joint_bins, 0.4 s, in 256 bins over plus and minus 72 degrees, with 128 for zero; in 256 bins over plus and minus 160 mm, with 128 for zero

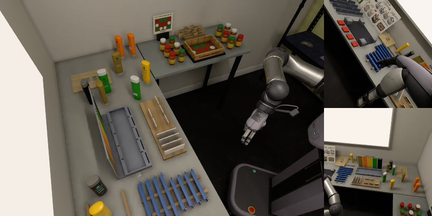R joints 95 25 103 114 -91 -71 36, 372 120 255, -15 0 -99, 52 85 -8, 81, tips 13 -11 103, 20 89 104, 5 90 105, -9 34 56. Torso joints 805. Base. Camera 595 619 955, 19 -57 -80, -94 -33 1

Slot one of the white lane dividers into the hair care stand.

123 130 135 135 106 102 163 255 128 128 128 128 128 128 128 128 128 128 128 128 128 128 128 128
